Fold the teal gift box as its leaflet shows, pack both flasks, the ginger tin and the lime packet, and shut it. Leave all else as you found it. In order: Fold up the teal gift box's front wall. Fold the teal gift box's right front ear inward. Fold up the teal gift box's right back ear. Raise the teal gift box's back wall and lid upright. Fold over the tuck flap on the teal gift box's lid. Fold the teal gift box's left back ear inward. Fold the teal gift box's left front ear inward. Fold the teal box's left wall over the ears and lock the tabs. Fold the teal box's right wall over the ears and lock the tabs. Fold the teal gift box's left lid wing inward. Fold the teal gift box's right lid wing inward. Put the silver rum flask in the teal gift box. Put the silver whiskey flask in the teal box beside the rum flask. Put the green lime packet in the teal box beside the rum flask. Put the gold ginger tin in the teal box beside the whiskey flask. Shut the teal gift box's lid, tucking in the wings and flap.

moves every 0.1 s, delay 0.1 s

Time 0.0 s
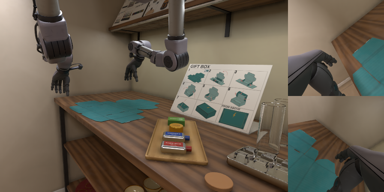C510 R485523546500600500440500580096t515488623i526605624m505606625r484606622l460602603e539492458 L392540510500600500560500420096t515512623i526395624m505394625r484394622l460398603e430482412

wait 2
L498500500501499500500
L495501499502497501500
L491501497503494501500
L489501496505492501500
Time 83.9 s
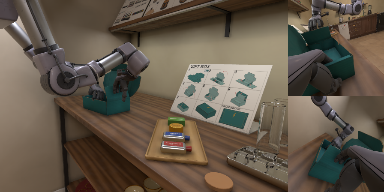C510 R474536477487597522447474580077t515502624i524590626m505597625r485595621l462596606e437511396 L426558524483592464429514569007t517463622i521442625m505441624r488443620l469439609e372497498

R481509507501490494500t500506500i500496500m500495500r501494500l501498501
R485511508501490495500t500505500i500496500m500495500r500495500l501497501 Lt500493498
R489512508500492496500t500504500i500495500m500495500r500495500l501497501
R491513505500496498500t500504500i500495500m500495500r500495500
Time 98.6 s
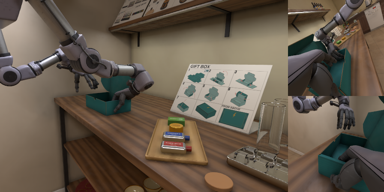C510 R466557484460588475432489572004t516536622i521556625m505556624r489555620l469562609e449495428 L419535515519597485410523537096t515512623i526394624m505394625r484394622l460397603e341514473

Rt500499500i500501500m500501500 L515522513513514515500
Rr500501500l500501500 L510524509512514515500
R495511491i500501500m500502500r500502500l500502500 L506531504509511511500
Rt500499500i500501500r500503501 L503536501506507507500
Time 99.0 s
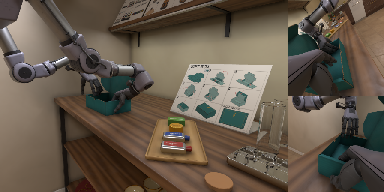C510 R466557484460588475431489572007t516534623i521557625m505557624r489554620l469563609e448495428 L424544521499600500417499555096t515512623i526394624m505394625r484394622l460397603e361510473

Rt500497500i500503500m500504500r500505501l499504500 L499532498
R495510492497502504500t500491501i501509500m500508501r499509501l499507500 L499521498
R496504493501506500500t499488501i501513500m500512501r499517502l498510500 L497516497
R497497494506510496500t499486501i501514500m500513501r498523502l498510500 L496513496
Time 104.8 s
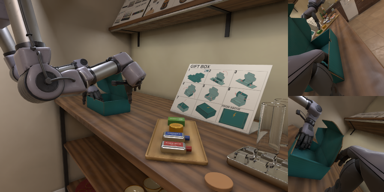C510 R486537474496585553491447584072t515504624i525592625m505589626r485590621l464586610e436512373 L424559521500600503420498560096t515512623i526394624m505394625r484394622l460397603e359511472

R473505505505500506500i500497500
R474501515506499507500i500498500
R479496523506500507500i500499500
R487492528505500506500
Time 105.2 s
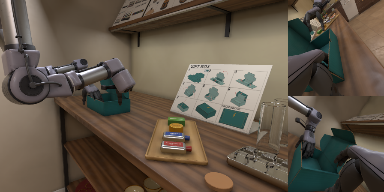C510 R475538478489579560497439580069t515504624i524588625m505588625r485590621l464586610e426513372 L424559521500600503420498560096t515512623i526394624m505394625r484394622l460397603e359511472

R498490531505500505500i500501500
R507491530504500504500m500503500
R512493526502500503500m500504500
R512496517501500502500m500504500
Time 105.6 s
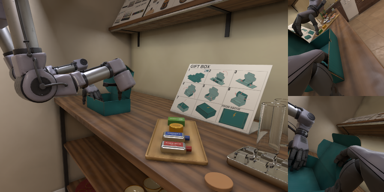C510 R475534492484574565502434575069t515504624i524589625m505588625r486586621l464586610e425514385 L424559521500600503420498560096t515512623i526394624m505393625r484394622l460397603e359511472

R503497495498502500500m500501500
R490498468493504497500r500505500
R483499453490505496500r500502500
R485498450490506496500r500500501 L493517493
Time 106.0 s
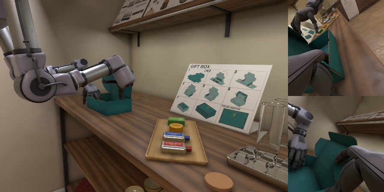C510 R475532487487578562504438579070t515504624i524588625m505590625r485590621l464586610e424514385 L424559521500600503420498560096t515512623i526394624m505392625r484394622l460397603e359511472

R494496451490505497500r500499500 L497509496m500505503
R504493451490505497500 L500498499m500506503
R512491453490505496500 L503482499
R515491455490505496500 L503465499501501505500
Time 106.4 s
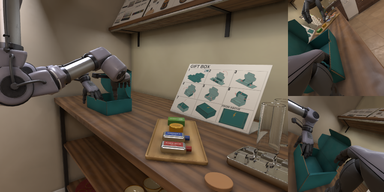C510 R474530466496586550508450586070t515504624i524589625m505590625r485589622l464586610e419513367 L424557521496600503420495560096t515512623i526394624m505395628r484394622l460397603e361510473

R517491457490505496500 L503455500500501502500m500499498
R517491457490505496500 L501453501499501500500m500497497
R511494471493503498500m500499500 L495458501497500496500m500496498
R503498490498501499500 L488464502495500492500
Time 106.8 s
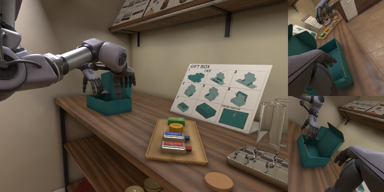C510 R481526447504593537512462592070t515504624i524589625m505590625r485589621l464586610e429504344 L425538521496600503420495560096t515512623i526394624m505395626r484394622l460397603e366508473

R499501500 L476469506492500489500
L469477505489501488500
L476486502491501491500
L489494500
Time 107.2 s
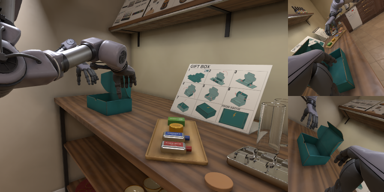C510 R481526446505593537512463592070t515504624i524589625m505589625r485589621l464586610e432501340 L415526522511599492421513560096t515512623i526394624m505393626r484394622l460397603e349511484

hold
hold
hold
hold
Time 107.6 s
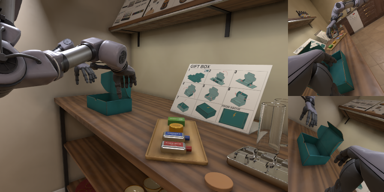C510 R481526446505593537512463592070t515504624i524589625m505589625r485589621l464586610e432501340 L415526522513599490422517560096t515512623i526394624m505393626r484394622l460397603e343510488

hold
R501499502 L501500501
R501499503
R501500502 L501500501
hold
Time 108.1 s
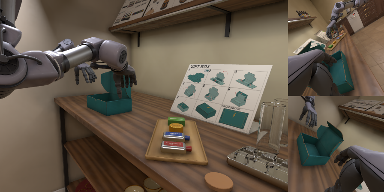C510 R482525447505593537512463592070t515504624i524589625m505589625r485589621l464586610e432502341 L415525522513599489422517560096t515512623i526394624m505393626r484394622l460397603e343510488

hold
hold
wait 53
R503501498499500500500 L500499499500499499500
R520505489496501501500t500497500i500503500m500503500r500503500l499506498 L499493494498494496500
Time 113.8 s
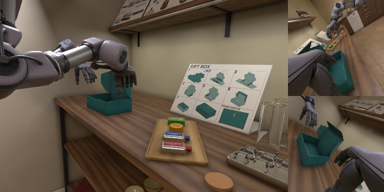C510 R482525447505593537512463592070t515504624i524589625m505589625r485589621l464586610e432502342 L415526522513599489422517560096t515512623i526394624m505393626r484394622l460397603e343510488

R538509480493501501500 L497487489497488493500
R548511475492501501500 L496485486496484491500
R547512475492501501500i500501500m500501500 L495485486496483491500
R547512475492501501500 L495484487496484491500
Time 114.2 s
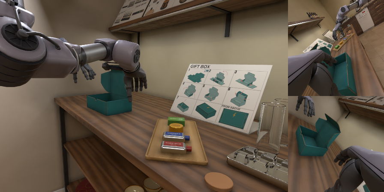C510 R495529439504596529514471595075t515502624i525591625m505592625r485592621l463590609e447492334 L414521519523597489415526547096t515512623i526394624m505393626r484394622l460397603e333511485

R548512475492501501500 L496484486496484491500
R547512475492501501500 L496484486496484491500
R547512475491501501500 L495486487497485491500
R547511475491500500500 L497492492498491495500
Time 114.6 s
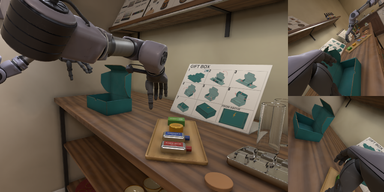C510 R515534428502598517515483597076t515501624i525592626m505592625r485592621l463590609e462482333 L413514513538592491411539523096t515512623i526394624m505393626r484394622l460397603e320512476

R544511477492500500500 L500497497499496498500
R527507486495501500500
R508502496
R500501500499500500500
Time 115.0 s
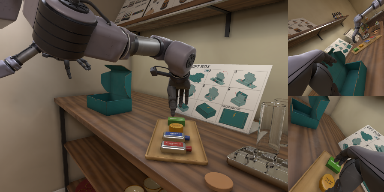C510 R532538418501600507516493598076t515501624i525592626m505592625r485592621l463590609e468482340 L413511511543590493411544515096t515512623i526394624m505393626r484394622l460397603e317512470

hold
hold
R499500500
hold
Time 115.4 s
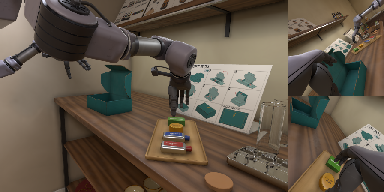C510 R532539418501600506516494599076t515501624i525592626m505592625r485592621l463590609e468482340 L413511511543590493411544515096t515512623i526394624m505393626r484394622l460397603e317512470

B497498500
B489492499
B477483499
B466474498
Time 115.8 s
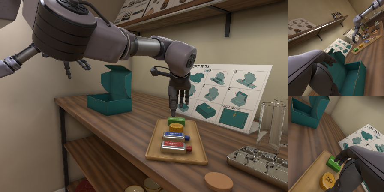C510 R532539417501600506516494598076t515501624i525592626m505592625r485592621l463590609e468482338 L412511509543590493411544515096t515512623i526394624m505393626r484394622l460397603e317512468

B458468498
B456466497
R500500499 B458469497
B464473498
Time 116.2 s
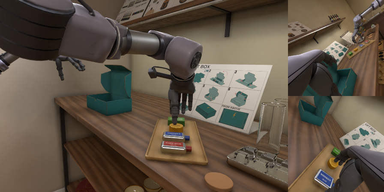C510 R529539394501600506517494598076t515501624i525592626m505592625r485592621l463590609e465482316 L410512487543590492411544516096t515512623i526394624m505393626r484394622l460397603e315512448

B473480499
B485489499
hold
hold
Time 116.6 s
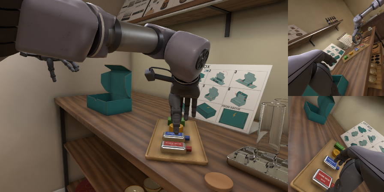C510 R528539377501600506517494598076t515501624i525592626m505592625r485592621l463590609e462482301 L409512471543590492411544516096t515512623i526394624m505393626r484394622l460397603e313512432

hold
hold
hold
hold
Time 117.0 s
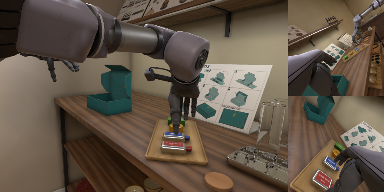C510 R528539378501600506517494598076t515501624i525592626m505592625r485592621l463590609e462482301 L409511472543590492411544516096t515512623i526394624m505393626r484394622l460397603e313512433

hold
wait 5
R503521502500501500500t500503500i500497500m500497500r500496500l501497501
R505540504501502499500t500507500i499494500m500493500r501493500l501494501
R501541504501502500500t500510500i499491500m500491500r501490500l502492500
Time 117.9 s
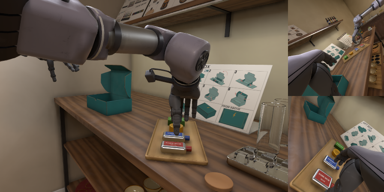C510 R529542378501600506518494598075t515502624i525591626m505591625r485591621l463589609e461485303 L409511472543590492412544516096t515512623i526394624m505393626r484394622l460397603e313512433

R500530501t500511500i499490500m500490500r501490500l502492499
R501519500t500511500i499490500m500489500r501490500l501494499
R500511500t500510500i499490500m500489500r501490500l501494499
R499505500t500508500i500495500m500495500r500495500
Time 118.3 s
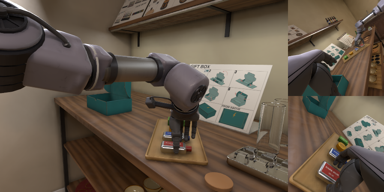C510 R529556379501600507520493598049t515515624i523579626m505579626r486579621l466578610e458493311 L409511472543590492411544516096t515512623i526394624m505393626r484394622l460397603e313512433

Rt500497500i500495500m500500499r500501500l501496500
Rt501511498i500495499m500497499r500499500l501496500
Rt502524494i499489497m500493498r500497500
Rt503533491i499484496m500491498r500496499
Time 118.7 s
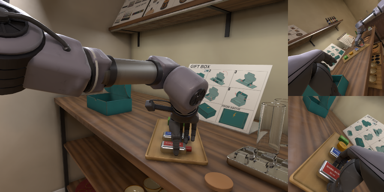C510 R529557380501600507519493598043t515516624i523574626m505575625r487576622l467572609e458493312 L409511472543590492411544516096t515512623i526394624m505393626r484394622l460397603e313512433

Rr500495499
R500500500t503532491i499482496m500489497l500498500
R500499500
R500493500t503531491
R500484500t503530492i499484497m500490498
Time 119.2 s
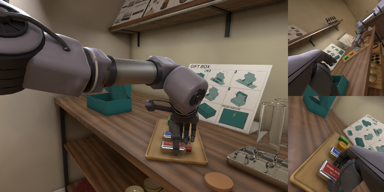C510 R529556379501600507520493598040t515518624i523573625m505574625r487575622l467569609e458493312 L409511472543590492411544516096t515512623i526394624m505393626r484394622l460397603e313512433

R501470500t502528493i499485497m500491498r500496499
R501459500t502526493i499486497
R501454500t502524494i499487497m500492498r500497500
R500456500t502523495i499488497
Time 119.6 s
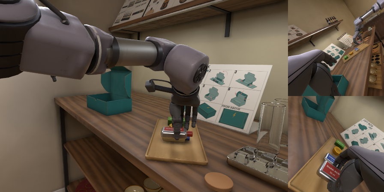C510 R529543379501600507520493598040t515518624i523573625m505574625r487574621l467568609e460488305 L409511472543590492412544516096t515512623i526394624m505393626r484394622l460397603e313512433

R500473500t502522495m500493498
R499491500t502521496i499489498
hold
Rt502523495
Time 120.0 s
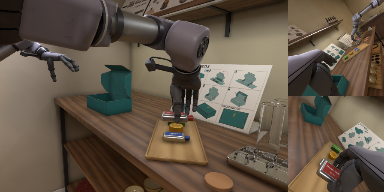C510 R528533379501600507520493598041t515518624i523573625m505574625r487574622l467568609e464479299 L409511472543590492411544516096t515512623i526394624m505393626r484394622l460397603e313512433

R501500500
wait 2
Rt502524494i499487497m500492498 B500501501
B500505507
B498513521
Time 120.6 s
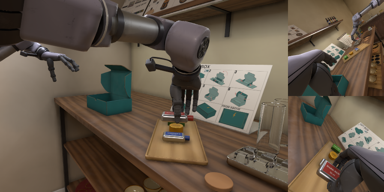C510 R529533380501600507519493598041t515518624i523574625m505574625r487574622l467568609e464479300 L409511472543590492411544516096t515512623i526394624m505393626r484394622l460397603e313512433

B495523537
Rt502525494r500496499 B492533551
B491539561
B490543568
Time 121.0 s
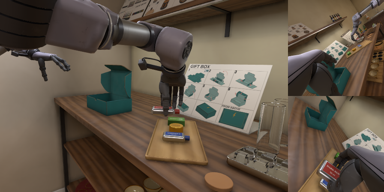C510 R522533396501600507512493599041t515518624i523573625m505574625r487574622l467568609e464479315 L395511479543590496411544509096t515512623i526394624m505393626r484394622l460397603e300512432

B489543569
B489542568
B491538562
B493533552
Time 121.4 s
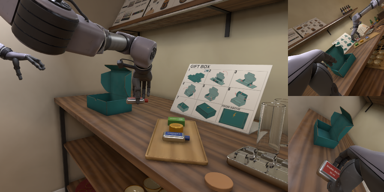C510 R494533442499600507489493599040t515518624i523573625m505574625r487574622l467568609e457480346 L352511494543590506411544488096t515512623i526394624m505393626r484394622l460397603e273512427

B494524539
B496514524
hold
hold
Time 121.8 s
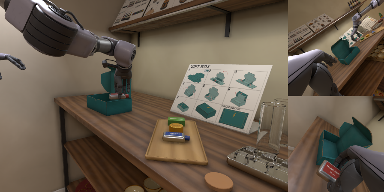C510 R475533463498600507476493597040t515518624i523573625m505574625r487574622l467568609e451480363 L327511497542590511413544477096t515512623i526394624m505393626r484394622l460397603e257512421

hold
hold
hold
hold
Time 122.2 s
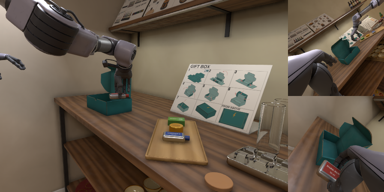C510 R476533463498600507477493597040t515518624i523573625m505574625r487574622l467568609e451479363 L328511497542590511413544477096t515512623i526394624m505393626r484394622l460397603e258512421

hold
hold
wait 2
R482501518500510500500
R463502535501520500500
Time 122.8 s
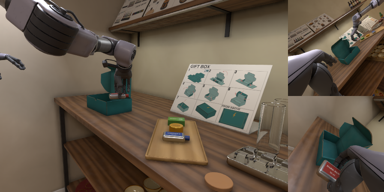C510 R476533463499600506478493597040t515518624i523573625m505574625r487574622l467568609e451479363 L328511497542590511413544477096t515512623i526394624m505393626r484394622l460397603e258512421

R452501544502524499500
R455500544501525499500
R457500544501525499500
R456501544501525499500
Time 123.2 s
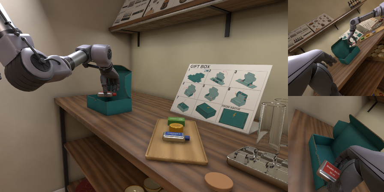C510 R457534482501600508513492599040t515518624i523573625m505574625r487574622l467568609e427503378 L328511497542590511413544477096t515512623i526394624m505393626r484394622l460397603e258512421

R455501543501525499500
R458500544501525499500
R476500547501525499500
R497500551501524499500
